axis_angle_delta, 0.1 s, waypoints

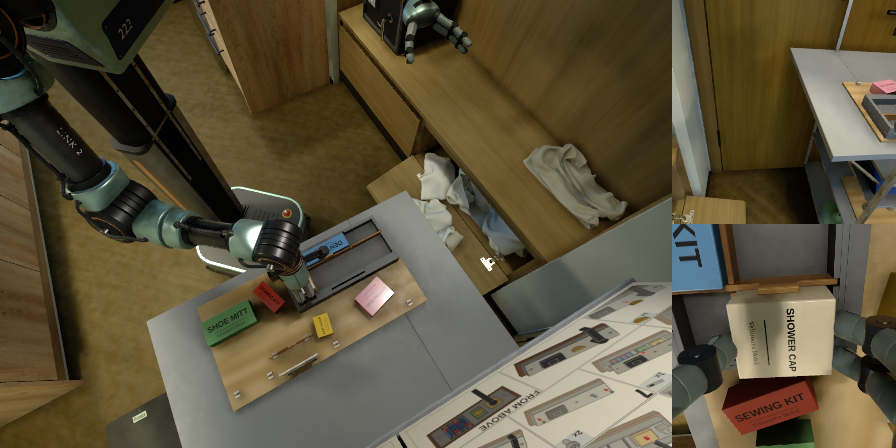R 445 -319 73, 2 -3 -100, 68 -73 3, 52, tips 0 -35 145, 12 34 146, -12 34 146. L 635 269 257, 55 -81 -20, -82 -57 6, 126, tips 0 75 145, 12 -74 147, -12 -74 147. Base. Camera 602 -469 830, -14 38 -91, 96 26 -4

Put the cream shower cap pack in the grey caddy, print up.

right position: 0.1 -0.2 -0.7; rotation: 0.67 0.74 -0.02 0.8; gripper: 3.7; thumb: 0.0 1.3 -0.3; index: 0.0 -1.1 -0.2; middle: 0.0 -0.9 -0.1
left position: 0.1 -0.1 0.0
base: -0.1 0.0 0.1
